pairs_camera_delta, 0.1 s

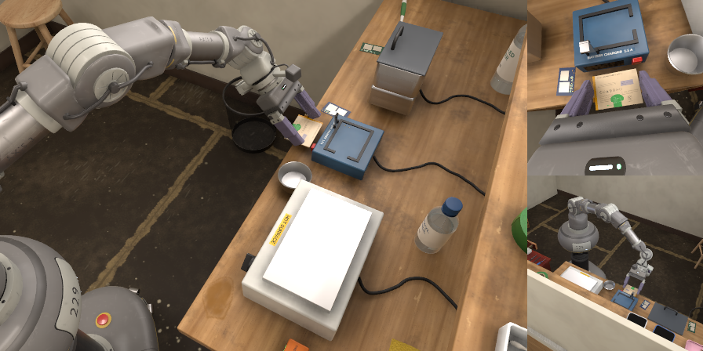R 95 -112 919, 63 68 38, -47 72 -51, 82. Camera 715, -1 -59 -81

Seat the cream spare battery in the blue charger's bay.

position x=-3 y=-34 z=-45 rotation rx=+0.0 ry=-0.1 rz=+0.2 grip=-6
